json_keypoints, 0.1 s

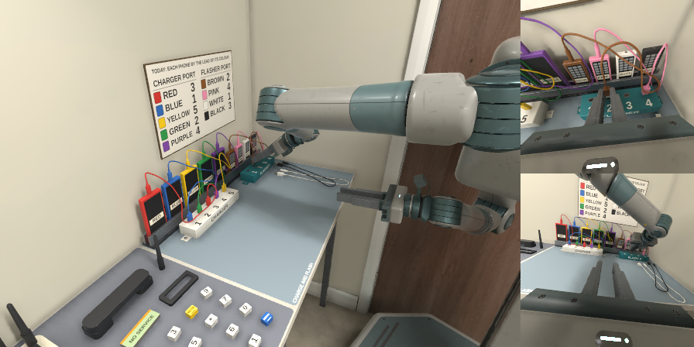R 371 133 113, 96 28 -10, 28 -96 1, 26. L 807 78 73, 76 28 -58, 34 -94 0, 14. Base. Camera 7 814 569, 64 -61 -46, -69 -72 -1
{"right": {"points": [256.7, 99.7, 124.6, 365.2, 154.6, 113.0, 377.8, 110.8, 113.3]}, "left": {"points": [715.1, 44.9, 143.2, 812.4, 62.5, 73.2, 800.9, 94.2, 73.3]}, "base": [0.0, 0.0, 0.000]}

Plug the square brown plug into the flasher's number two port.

{"right": {"points": [256.5, 99.9, 124.8, 365.0, 154.8, 113.0, 377.6, 111.0, 113.3]}, "left": {"points": [715.4, 44.4, 138.0, 810.4, 68.3, 68.0, 803.5, 87.4, 68.0]}, "base": [0.0, -0.1, 0.000]}
